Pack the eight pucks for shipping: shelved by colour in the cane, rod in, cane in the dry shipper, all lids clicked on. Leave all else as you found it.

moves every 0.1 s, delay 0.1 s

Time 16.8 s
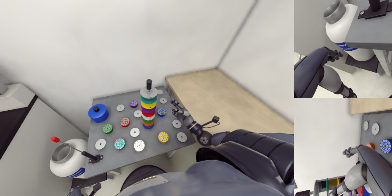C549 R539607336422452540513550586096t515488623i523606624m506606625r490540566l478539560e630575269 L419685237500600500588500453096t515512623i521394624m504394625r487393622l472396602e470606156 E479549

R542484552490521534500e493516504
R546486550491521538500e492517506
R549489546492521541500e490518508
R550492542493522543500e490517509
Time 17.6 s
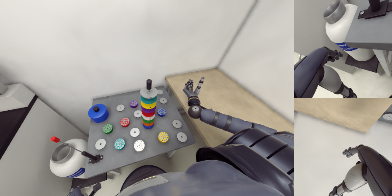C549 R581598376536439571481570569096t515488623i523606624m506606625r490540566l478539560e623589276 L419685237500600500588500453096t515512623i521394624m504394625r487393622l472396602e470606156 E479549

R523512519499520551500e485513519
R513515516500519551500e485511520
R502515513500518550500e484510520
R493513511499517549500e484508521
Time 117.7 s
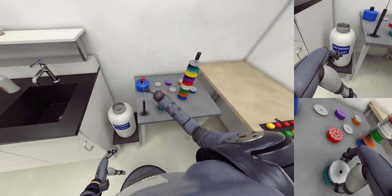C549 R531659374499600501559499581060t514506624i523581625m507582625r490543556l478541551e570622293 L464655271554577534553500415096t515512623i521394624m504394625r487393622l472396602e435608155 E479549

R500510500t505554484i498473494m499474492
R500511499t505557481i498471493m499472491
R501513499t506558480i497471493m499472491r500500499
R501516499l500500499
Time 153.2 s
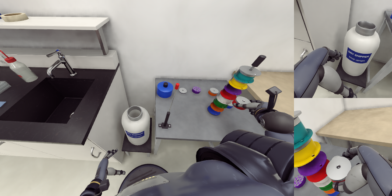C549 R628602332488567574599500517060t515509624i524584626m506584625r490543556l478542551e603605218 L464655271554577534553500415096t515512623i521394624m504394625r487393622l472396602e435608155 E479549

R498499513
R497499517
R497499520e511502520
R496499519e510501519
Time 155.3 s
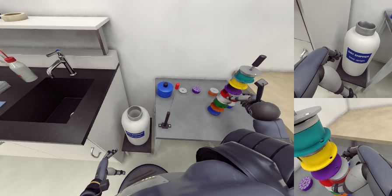C549 R626602342487564575599500517068t515505624i524588626m506588625r490541563l479539557e607607229 L464655271554577534553500415096t515512623i521394624m504394625r487393622l472396602e435608155 E479549

R503501487508500502500t500503500i500499500m500499500
R502501492508500502500t501509499i500496499m500496499r500500498l500501499e485503484
R501501496506500501500t501518497i500491499m500491498r500500497l500501498e490502490
R500500498t500501500i500497500m500497500r500500501l500500501e493502496
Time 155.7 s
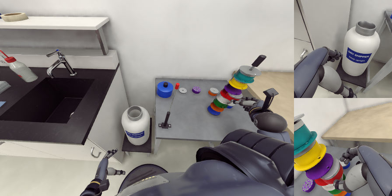C549 R628602337486555582599500517050t515515624i523580625m506580625r490540566l479539559e599609220 L464655271554577534553500415096t515512623i521394624m504394625r487393622l472396602e435608155 E479549

R500500501501500500500t500502500i500498500m500498500r500500501l500500501e497502501
R499500505t499491501i500504500m500503501r500500502l500500502e501502504
R499500509t500496500i500502500
R498500512
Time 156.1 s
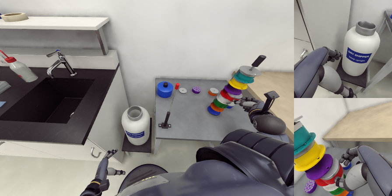C549 R627602337486553584599500517039t515521624i523574625m506575625r490540566l478539559e598610220 L464655271554577534553500415096t515512623i521394624m504394625r487393622l472396602e435608155 E479549

R498500513t500498500m500501500
R498500513
R498500512
R498500509t501500501
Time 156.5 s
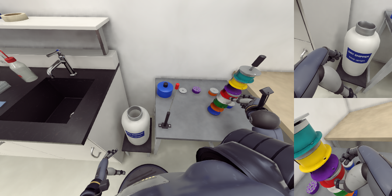C549 R627602343486553584599500517045t515517624i523576625m506576625r490540566l478539560e599612226 L464655271554577534553500415096t515512623i521394624m504394625r487393622l472396602e435608155 E479549

R499500506
R499500504
Rt500501500
R500500501i501499500
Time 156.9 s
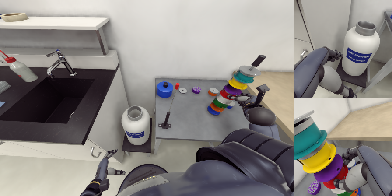C549 R626602345486553584599500517046t515516625i523577625m506576625r490540566l478539560e600613229 L464655271554577534553500415096t515512623i521394624m504394625r487393622l472396602e435608155 E479549

Rt500502500
hold
R500500499
R501500494
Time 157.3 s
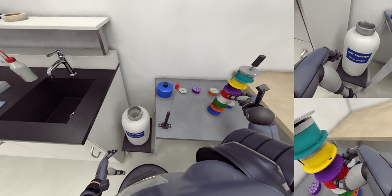C549 R626602346486553584599500517045t515517625i524576625m506576625r490540566l478539560e600613229 L464655271554577534553500415096t515512623i521394624m504394625r487393622l472396602e435608155 E479549

R501500487i499500500
R497502482501503500500t500500499e487502484
R492506481502508500500t500496499i499504500m500504500e475511488
R481513488502515500500t500487500i500512500m500512500e461524502
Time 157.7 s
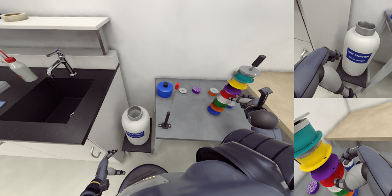C549 R626602341487553584599500515043t515518625i524576625m506576625r490540566l478539560e597613224 L464655271554577534553500415096t515512623i521394624m504394625r487393622l472396602e435608155 E479549

R471517497503521500500t500482500i500517500m500517500e455530516
R465519502504525500500i500514500e456529524
R464519503504526499500e461524528
R464519504504526499500e468519531
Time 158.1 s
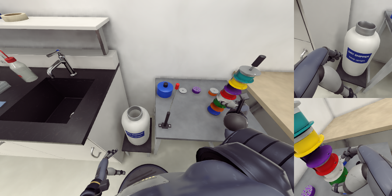C549 R616609338512549586599500487075t515502624i524592625m506592625r490540566l478539560e580624228 L464655271554577534553500415096t515512623i521394624m504394625r487393622l472396602e435608155 E479549

R465519507503525500500e477515536
R468517513501520501500e488511541
R473514519499515501500e490508543
R480511526496509502500e487506545
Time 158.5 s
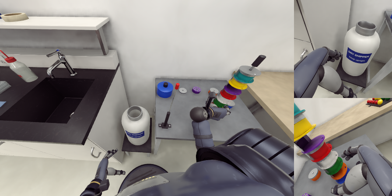C549 R603616340541545579588501453080t515499624i523594625m506594625r490540566l478539560e569631243 L464655271554577534553500415096t515512623i521394624m504394625r487393622l472396602e435608155 E479549

R485509533494503504500e486504545
R490506542491497505500e492500546
R495504548489492506500e498496547
R500502549489490507500e503492546
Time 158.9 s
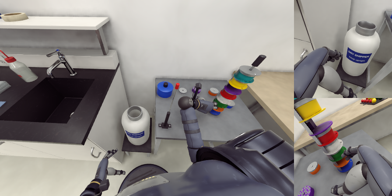C549 R595621354544553572585501447080t515499624i523594625m506594625r490540566l478539560e564632263 L464655271554577534553500415096t515512623i521394624m504394625r487393622l472396602e435608155 E479549

R504503548489490507500e502490544
R510504544491493505500e498489540
R517507539493497504500
R525510532496502503500
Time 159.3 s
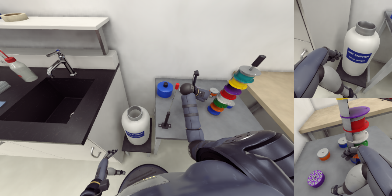C549 R596623374531568567591501458080t515499624i523594625m506594625r490540566l478539560e563628282 L464655271554577534553500415096t515512623i521394624m504394625r487393622l472396602e435608155 E479549

R533512527498506501500
R540514521500510500500
R545515517501512499500
R548516515502514498500e515482524
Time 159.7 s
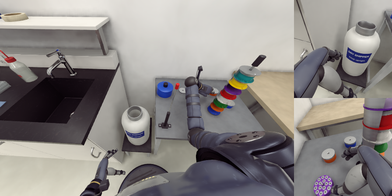C549 R609628387534571562587501451080t515499624i523594625m506594625r490540566l478539560e565622294 L464655271554577534553500415096t515512623i521394624m504394625r487393622l472396602e435608155 E479549

R548517515502515497500e516478527
R545515514502514497500
R538513513502512498500
R528509508502509499500
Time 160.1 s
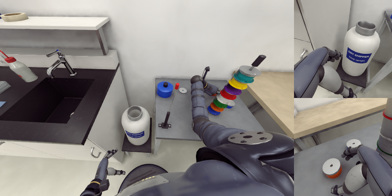C549 R630635393548568555575500434080t515499624i523594625m506594625r490540566l478539560e571613306 L464655271554577534553500415096t515512623i521394624m504394625r487393622l472396602e435608155 E479549

R517506504501505499500
R508503502
R502501501500501500500
hold
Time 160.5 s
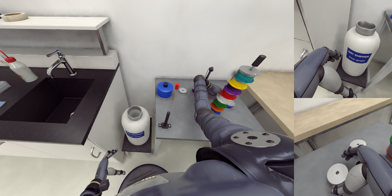C549 R638637396554567551569500428080t515499624i523594625m506594625r490540566l478539560e573606313 L464655271554577534553500415096t515512623i521394624m504394625r487393622l472396602e435608155 E479549

hold
R501505500
R503510501
R504515503
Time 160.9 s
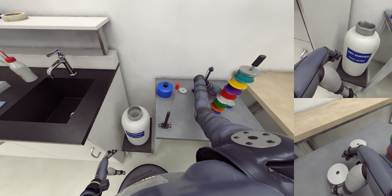C549 R638638396554567551568500427080t515499624i523594625m506594625r490540566l478539560e573606314 L464655271554577534553500415096t515512623i521394624m504394625r487393622l472396602e435608155 E479549

R504518504
R504516504
R504512503
R502508502
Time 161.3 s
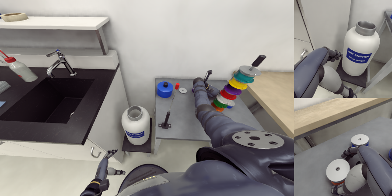C549 R640645398554567551568500427080t515499624i523594625m506594625r490540566l478539560e574602316 L464655271554577534553500415096t515512623i521394624m504394625r487393622l472396602e435608155 E479549

R501505501
hold
R500501500
Rt500505500i500496500m500496500
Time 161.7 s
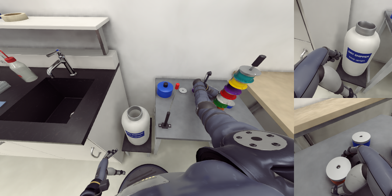C549 R641648398554567551568500427080t515499624i523594625m506594625r490540566l478539560e574600318 L464655271554577534553500415096t515512623i521394624m504394625r487393622l472396602e435608155 E479549

R500500500t500513500i500488500m500488500
Rt500513500i500488500m500488500
Rt500512500i500488500m500488500
Rt500503500i500499500m500499500
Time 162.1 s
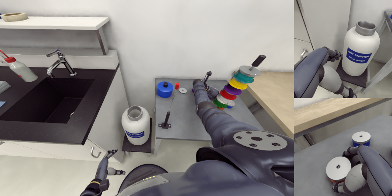C549 R641648398554567551568500427063t515507624i524586625m507585625r490540566l478539560e574600318 L464655271554577534553500415096t515512623i521394624m504394625r487393622l472396602e435608155 E479549

Rt500513500i500495500m500496499r500501498l501500498
Rt501522498i499491499m499492498r500500497
Rt501525497i499489499m499490498l501500497
R500499500t501525497i499487499m500488498r500500497
R500494500r500500497l501500497
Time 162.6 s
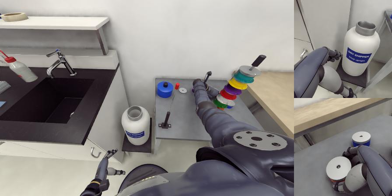C549 R641648398554567551568500427061t515509624i524585625m506585625r490540564l479539558e574600318 L464655271554577534553500415096t515512623i521394624m504394625r487393622l472396602e435608155 E479549

R499488500r500500497
R497480499500499500500t503524497r500500497l500500498
R493475497r500500497l500500498
R482477492499498501500
